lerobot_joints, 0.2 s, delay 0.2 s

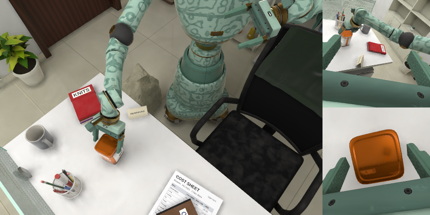R joints 54 36 -31 55 55 -81 55, 642 -483 118, 40 -23 -89, -49 -87 0, 96. L joints 113 46 -106 129 4 -3 -75, 407 -28 441, 21 -96 -18, -95 -24 18, 110. Torso joints 349. Camera 986 -267 977, -50 0 -87, 3 100 -2
{"right_j1.pos": 54.1, "right_j2.pos": 36.0, "right_j3.pos": -30.5, "right_j4.pos": 54.7, "right_j5.pos": 55.0, "right_j6.pos": -81.2, "right_j7.pos": 54.8, "right_grip.pos": 87, "left_j1.pos": 112.9, "left_j2.pos": 46.2, "left_j3.pos": -106.3, "left_j4.pos": 129.2, "left_j5.pos": 3.6, "left_j6.pos": -3.3, "left_j7.pos": -74.7, "left_grip.pos": 100, "t1.pos": 348.5}

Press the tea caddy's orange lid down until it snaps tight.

{"right_j1.pos": 55.4, "right_j2.pos": 36.8, "right_j3.pos": -29.5, "right_j4.pos": 56.6, "right_j5.pos": 56.8, "right_j6.pos": -84.8, "right_j7.pos": 55.4, "right_grip.pos": 87, "left_j1.pos": 112.9, "left_j2.pos": 46.2, "left_j3.pos": -106.3, "left_j4.pos": 129.1, "left_j5.pos": 3.6, "left_j6.pos": -3.3, "left_j7.pos": -74.7, "left_grip.pos": 100, "t1.pos": 348.5}
